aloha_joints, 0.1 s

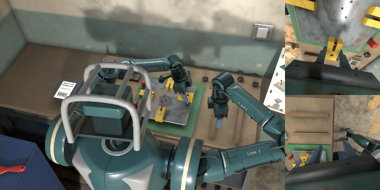R joints 95 67 -83 123 -81 99 133, 366 -266 222, -1 0 -100, -97 -25 0, 64. L joints 95 -6 -111 53 -63 63 142, 540 -104 113, 0 -26 -97, 100 0 1, 36. Torso joints 490. Base. Camera -429 -300 1280, 60 26 -76, 30 -95 -9
[1.652, -0.100, -1.945, 0.920, -1.107, 1.106, 2.477, 0.33, 1.661, 1.164, -1.443, 2.152, -1.419, 1.726, 2.318, 0.59, 0.490, 0.000, 0.000, 0.000]

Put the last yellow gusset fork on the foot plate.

[1.645, -0.101, -1.949, 0.918, -1.110, 1.100, 2.476, 0.00, 1.661, 1.164, -1.443, 2.154, -1.419, 1.726, 2.319, 0.59, 0.490, 0.000, 0.000, 0.000]
